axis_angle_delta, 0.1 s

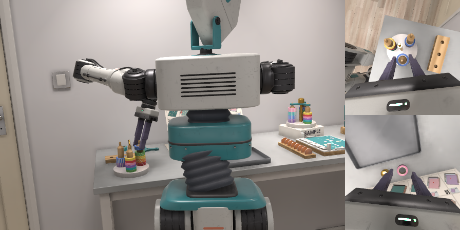R 537 -43 59, 0 0 -100, 12 99 0, 66. L 323 301 111, -21 27 -94, 79 62 0, 45. Base. Camera -1095 26 509, 98 8 -19, 7 -100 -5

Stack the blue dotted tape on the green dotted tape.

right position: 0.0 0.0 0.0
left position: 0.0 0.0 -1.0; rotation: -0.52 -0.85 -0.07 0.3; gripper: 3.0
base: 0.0 0.0 0.0
